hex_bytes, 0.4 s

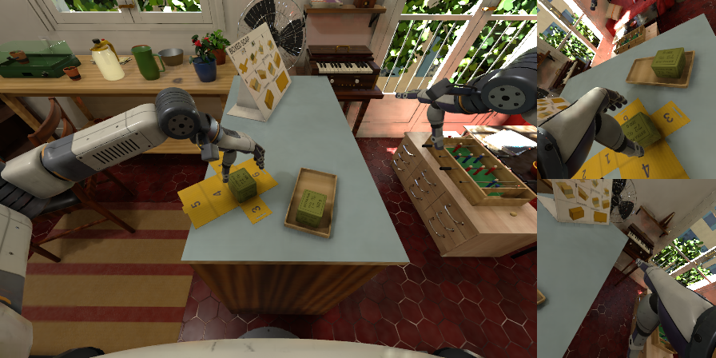R 363 301 439, 0 98 17, 0 -17 98, 96, tips -19 -24 108, 27 145 95, 4 153 102, -17 145 97, -39 125 83. L -67 392 374, 0 100 1, -86 0 -51, 88, tips 15 5 125, 21 -98 126, 4 -98 126, -13 -99 121, -28 -98 106. Base. Head 0 49. Camera 1343, 0 75 66, 100 0 0

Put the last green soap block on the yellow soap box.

800800800800800800000800800800800800800800800800800800800800800800A2865A79F8017F4B3B127800800800800800800800800800800800800800800800800800800800800
